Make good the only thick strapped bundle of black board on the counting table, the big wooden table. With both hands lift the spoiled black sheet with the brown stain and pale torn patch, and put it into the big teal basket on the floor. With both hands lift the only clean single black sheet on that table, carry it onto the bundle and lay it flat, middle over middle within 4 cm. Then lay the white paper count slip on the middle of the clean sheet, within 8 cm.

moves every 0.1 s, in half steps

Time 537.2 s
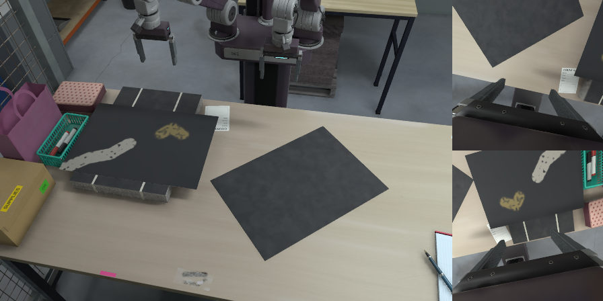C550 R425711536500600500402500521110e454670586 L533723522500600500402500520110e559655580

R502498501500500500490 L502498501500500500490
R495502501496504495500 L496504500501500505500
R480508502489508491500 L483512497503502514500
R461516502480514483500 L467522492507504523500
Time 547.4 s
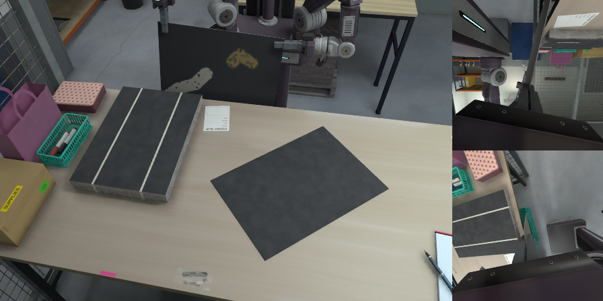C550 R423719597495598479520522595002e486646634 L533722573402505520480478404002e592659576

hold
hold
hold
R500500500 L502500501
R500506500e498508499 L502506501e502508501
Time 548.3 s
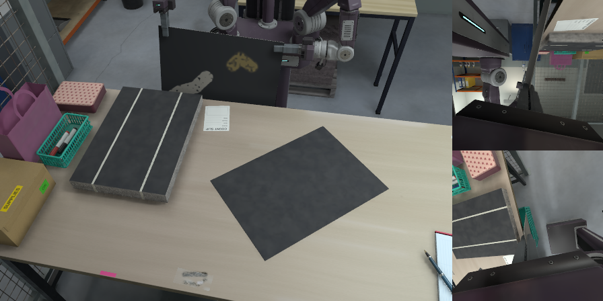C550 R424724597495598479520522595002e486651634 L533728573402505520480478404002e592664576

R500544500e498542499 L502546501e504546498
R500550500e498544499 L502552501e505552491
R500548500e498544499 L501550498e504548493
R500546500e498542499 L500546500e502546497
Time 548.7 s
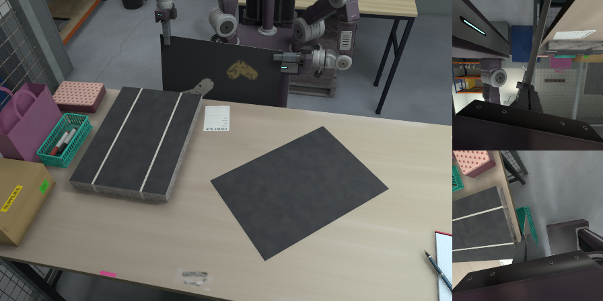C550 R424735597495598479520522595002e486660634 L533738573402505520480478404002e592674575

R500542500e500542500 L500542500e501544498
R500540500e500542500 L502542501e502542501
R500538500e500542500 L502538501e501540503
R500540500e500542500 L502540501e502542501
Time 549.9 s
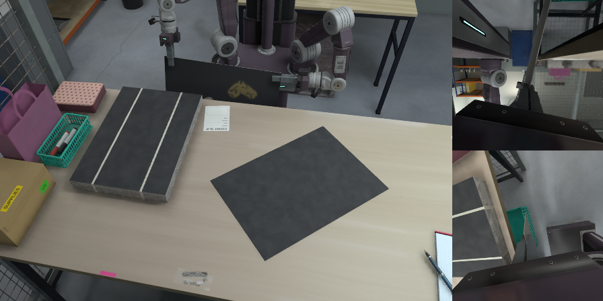C550 R424762597496598479520522595002e485687634 L533765573402505520480478404002e592701575

R500538500e502542501 L502538501e501540503
R500540500e502542501 L500540500e500542500
R500542500e502542501 L500544500e501544498
R500540500e502542501 L500540500e502542501
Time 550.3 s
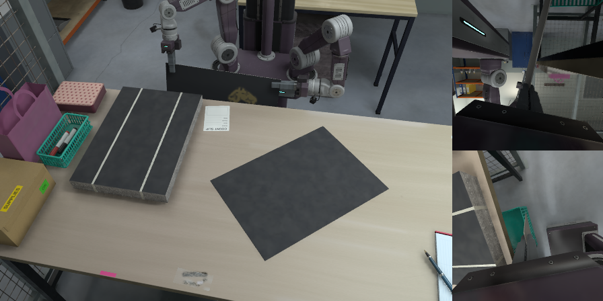C550 R424771597496598479520522595002e485696634 L533774573402505520480478404002e592710575

R500538500499498502500e502542501 L502538501e501540503
R500538500e502542501 L500538500e501540503
R499540502e502542501 L500542500e501544498
R500542500e500542500 L500542500e501544498
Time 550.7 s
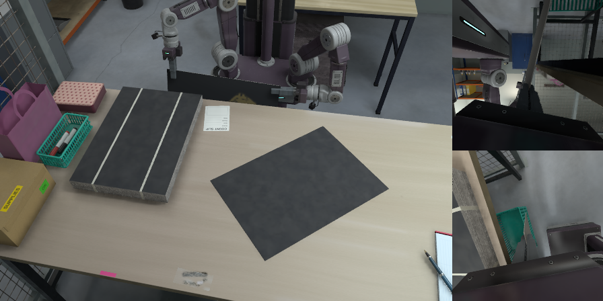C550 R424780597496598479520522595002e485705634 L533783573402505520480478404002e592719575

R500540500e500542500 L500540500e502542501
R500540500e500542500 L502540501e501540503
R500540500e502542501 L500540500e501542503
R500538500e500542500 L500540500e499542502
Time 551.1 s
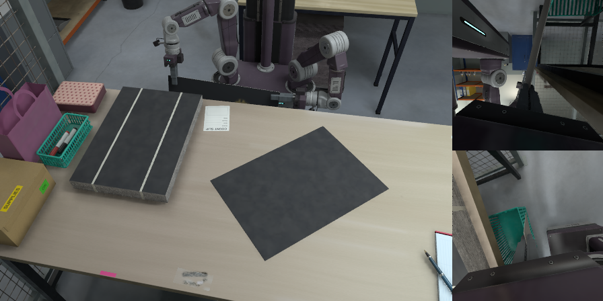C550 R424788597496598479520522596002e485714634 L533791573402505519480478404002e592728575

R500534500e502542501 L500534500e499538506
R500526500e502540501 L502526501e495532511
R500518500e500528500 L500518500e498522508
R500510500e500514500 L500510500e499514502
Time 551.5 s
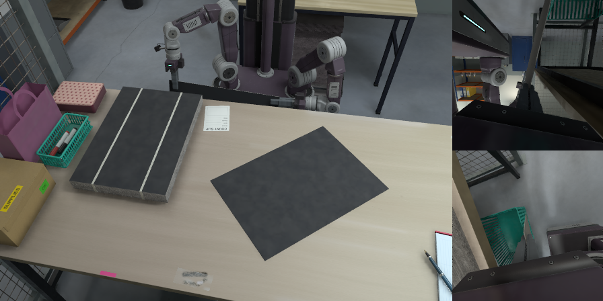C550 R424795597495598479520522596002e486722634 L533798573402505520480478404002e591734577

hold
R500500500
hold
hold
R500504488494494506500 L503520499497496505500
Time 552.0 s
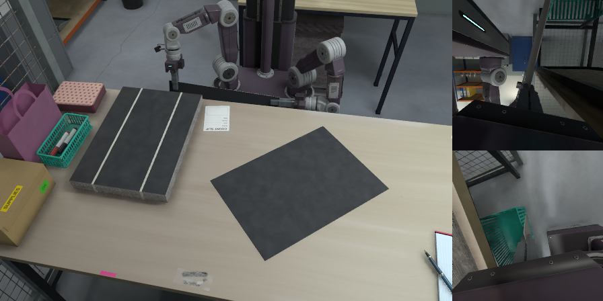C550 R424795597495598479520522596002e486722634 L533798573402505520480478404002e591735577

R500510474489490510500 L505540499492492509500
R501518461483486516500 L507564497486488515500
R501524452480484518500 L504582498482486517500
R501528452479484520500 L502592497481486519500
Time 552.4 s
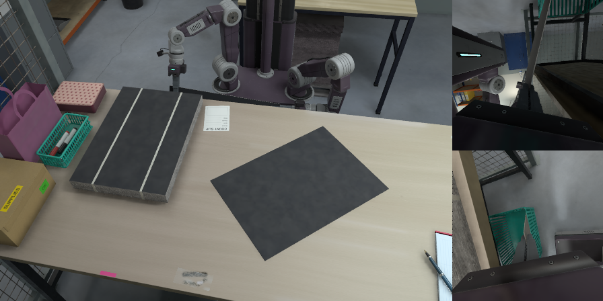C550 R424799590488594468510533594002e489722636 L534811573401496512490467406002e602750564

R500530453480484518500 L498592496482486517500
R497536458481484516500 L490592496483486516500
R492542463480484514500 L486592496484488514500
R489552468482486510500 L484592492485490509500
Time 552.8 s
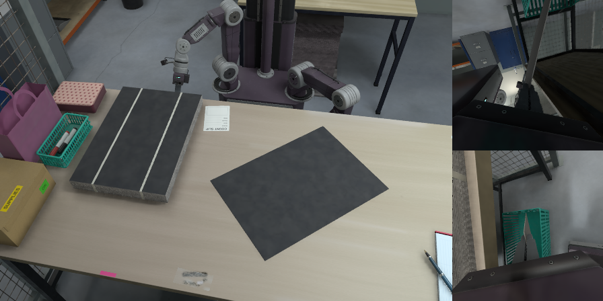C550 R423807580480586453496547588002e490722636 L532831572401485504504453412002e610781553

R486560470483488508500 L480590490486490508500
R479572473486490503500 L478588486489492503500
R474582477491494499500 L476582481492496498500
R472590481496496495500 L476572478497498493500
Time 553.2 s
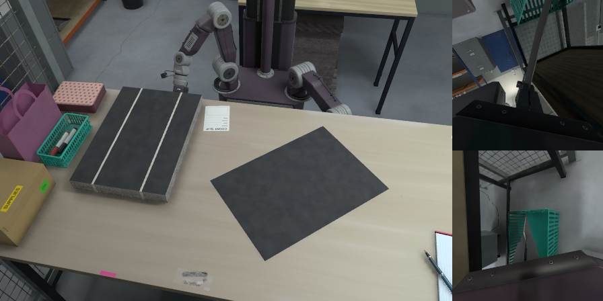C550 R420820575479580445490555583002e475722630 L529847570402480501510446417002e604803549

R472592481498498492500 L480564476499500490500
R472592481500498488500 L481558474500500488500
R473590479502498489500 L480554471503500488500
R476590478503500488500 L482554468503502488500
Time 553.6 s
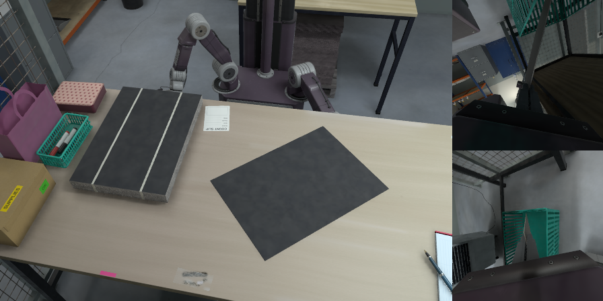C550 R413841569483581444494555583002e452729619 L523862564401487502506445417002e597810547

R477590476505500489500 L483552466505502489500
R478590475505500489500 L483550466506502487500
R478590475505500489500 L482550463506502487500
R479588473505500489500 L482552463506502487500
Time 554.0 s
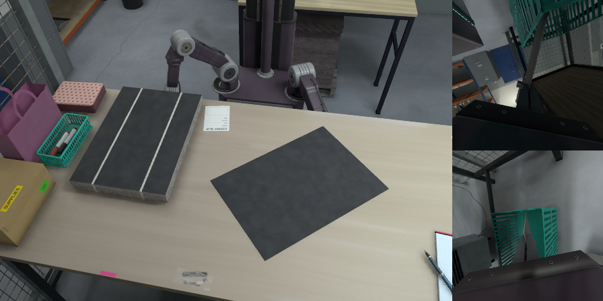C550 R409861564489585448500552585002e436743609 L520873556400494504500448414002e590814546

R479588473504500490500 L482552463506502487500
R480586471505500491500 L482552461506502487500
R479586469505500491500 L482552461507500488500
R479584469505500491500 L480554460507500488500
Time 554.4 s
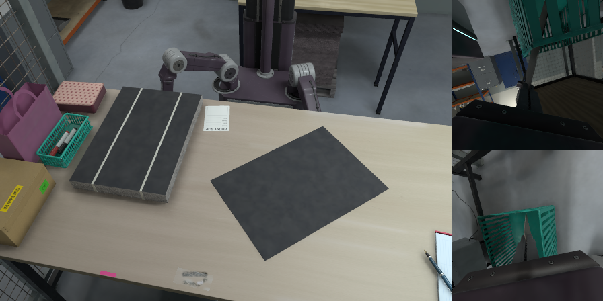C550 R404880558495588453506548588002e426760601 L516885548400501506494453412002e584820547

R479582469504500493500 L480552460506500490500
R483570471505500496500 L483546466505500489500
R487556476504500498500 L487536471504500490500
R490540482503500499500 L490528478502500492500
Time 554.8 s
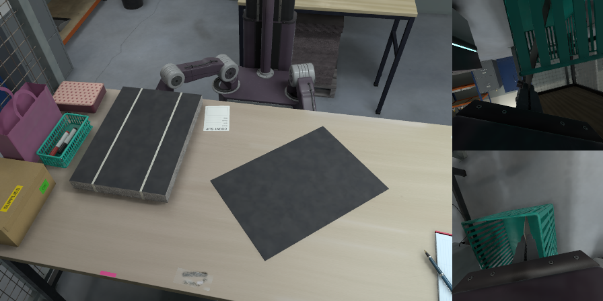C550 R401894553500590456509543590002e422776595 L513893541400506508490457410002e579828550

R491526488 L492520486
R494512491 L495510492500498496500
hold
hold
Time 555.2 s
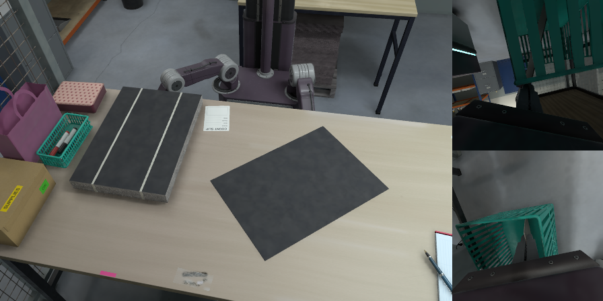C550 R400900551502590457511542590002e422780594 L512897538401508508489458410002e578831552

hold
R497498498501500503524 L499502502499498497524
hold
L500500500
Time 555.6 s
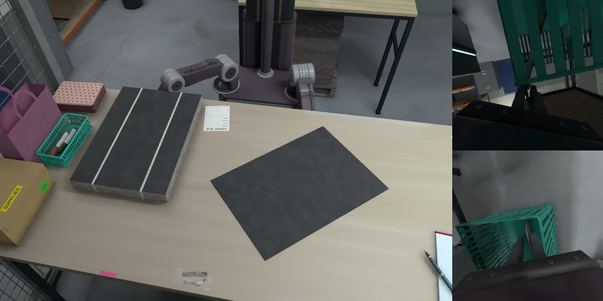C550 R400900550502591458511542590019e422781594 L512897539401508508489458410013e578831552

R498496499
hold
hold
hold
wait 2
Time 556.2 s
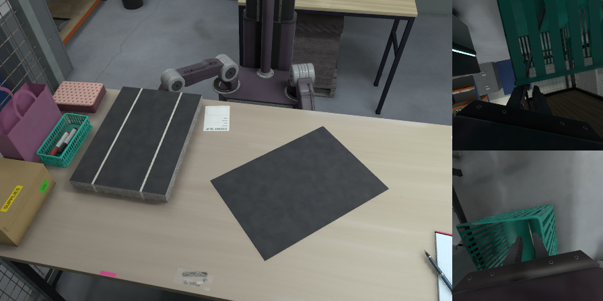C550 R400900550501591458510542590026e422780594 L512897538401509507489458410026e578830551

hold
R499498497
hold
R500498500
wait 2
